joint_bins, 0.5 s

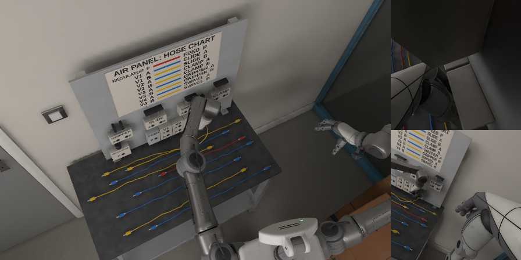R joints 63 96 -11 108 -71 81 -152, 455 -299 396, 16 24 -96, 94 27 23, 104, tips 9 -10 133, 25 112 135, 6 113 135, -11 113 131. L joints 97 30 -99 36 -77 82 -35, 827 143 58, 41 -34 -84, 35 -80 49, 11, tips 16 -28 123, 19 -62 124, 7 -49 69, -11 -46 62. Torso joints 529. Base. Camera -90 383 1598, 49 -11 -87, -17 -98 2

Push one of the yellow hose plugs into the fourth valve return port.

128 128 128 128 128 128 128 255 128 128 128 128 128 128 128 128 128 128 128 128 128 128 128 128 128 128 128 30 128 124 128 128 127 127 127 128 135 128 130 133 128 128 128 128
